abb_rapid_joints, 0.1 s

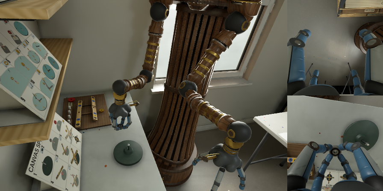R joints 3 9 -11 102 1 -111 -1, 588 -186 121, -1 -1 -100, 99 15 -1, 33, tips 0 -26 178, 27 1 179, 0 26 178, -26 0 179. L joints -38 35 80 98 -35 -102 41, 604 407 138, 0 0 -100, 0 -100 0, 195, tips 0 110 179, 110 0 179, 0 -110 179, -110 0 179. Torso joints 556. Base. Camera 1212 302 869, -74 -40 -55, -51 85 7
T_ROB_R: MoveAbsJ [3.4,9.0,-11.0,102.0,1.3,-111.2,-0.7], vmax, fine, tool0;
T_ROB_R: g_MoveTo 32.8;
T_ROB_R: Set_thumb [0.0,-26.0,178.5];
T_ROB_R: Set_index [27.1,0.8,178.6];
T_ROB_R: Set_middle [-0.1,26.4,178.5];
T_ROB_R: Set_ring [-25.5,0.3,178.7];
T_ROB_L: MoveAbsJ [-37.8,34.6,80.2,98.0,-34.9,-101.9,41.4], vmax, fine, tool0;
T_ROB_L: g_MoveTo 195.4;
T_ROB_L: Set_thumb [0.0,109.7,178.9];
T_ROB_L: Set_index [109.8,0.0,178.8];
T_ROB_L: Set_middle [0.0,-109.8,178.8];
T_ROB_L: Set_ring [-109.8,0.0,178.8];
Set_torso [555.6];
Set_base [0.0,0.0,0.0];

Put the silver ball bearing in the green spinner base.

T_ROB_R: MoveAbsJ [1.6,13.0,-14.5,97.2,3.2,-109.8,12.5], vmax, fine, tool0;
T_ROB_R: g_MoveTo 18.4;
T_ROB_R: Set_thumb [0.0,-11.4,171.3];
T_ROB_R: Set_index [6.0,0.2,167.3];
T_ROB_R: Set_middle [-0.2,6.0,168.3];
T_ROB_R: Set_ring [-6.5,1.0,169.3];
T_ROB_L: MoveAbsJ [-37.8,34.6,80.1,98.0,-34.9,-102.1,41.3], vmax, fine, tool0;
Set_base [0.1,-0.1,0.0];
